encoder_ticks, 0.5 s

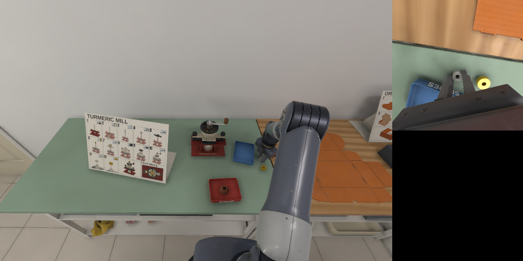R joints 14 66 65 -1 48 45, 597 -136 13, 0 -1 -100, -85 -52 1, 23. Torso joints 573. Base. Camera 22 162 781, 70 7 -71, 11 -99 0
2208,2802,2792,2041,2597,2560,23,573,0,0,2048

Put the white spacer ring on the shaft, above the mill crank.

2191,2724,2811,2042,2655,2414,9,573,0,0,2048
